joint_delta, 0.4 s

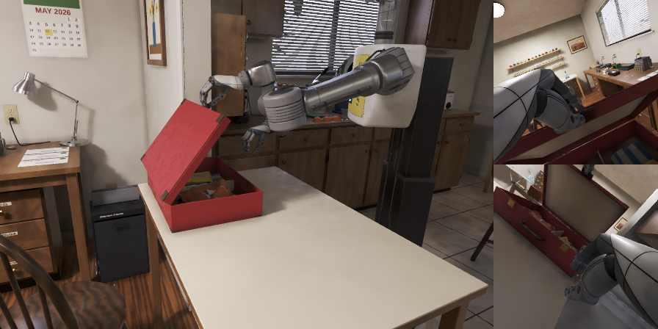R joints 14 70 -54 110 -33 -1 88, 529 -246 112, 32 30 -90, 65 62 44, 32, tips 15 27 134, 24 75 136, 7 75 135, -11 75 132. L joints 63 42 -66 122 5 -99 105, 683 90 374, 55 -9 -83, -79 -36 -49, 2, tips 17 -39 135, 26 -57 136, 7 -58 135, -11 -59 129. Torso joints 792. Base. Camera 473 1286 522, 5 -95 -30, -100 -6 3

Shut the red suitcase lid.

R499500501501500500500501t500500500m500501500 L497477433506399455525498t501485494i498508497m500502499r500494503 B500500500
